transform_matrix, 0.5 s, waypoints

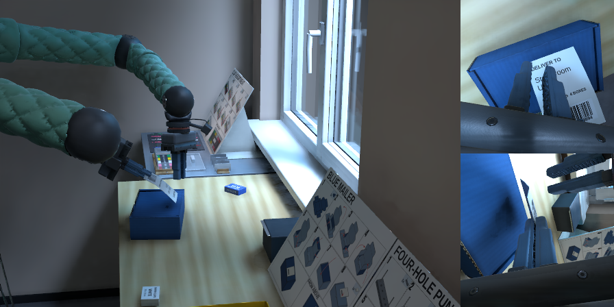R 632 22 157, 87 -1 -50, 50 0 87, 0. L 722 48 147, 0 -18 -98, -51 -85 15, 14. Base. Camera 834 -1845 798, 2 95 -30, 100 -2 0
right matrix: 0.008 0.499 0.866 0.632 1.000 -0.003 -0.008 0.022 -0.001 0.866 -0.499 0.157; gripper: 0.000
left matrix: 0.859 -0.512 0.001 0.722 -0.504 -0.846 -0.176 0.048 0.091 0.151 -0.984 0.147; gripper: 0.014
base: 0.000 0.000 0.000

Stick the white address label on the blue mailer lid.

right matrix: 0.011 0.498 0.867 0.622 1.000 -0.003 -0.011 0.022 -0.003 0.867 -0.498 0.118
left matrix: 0.859 -0.511 0.000 0.718 -0.504 -0.846 -0.175 0.045 0.090 0.150 -0.985 0.141; gripper: 0.000
base: 0.000 0.000 -0.001
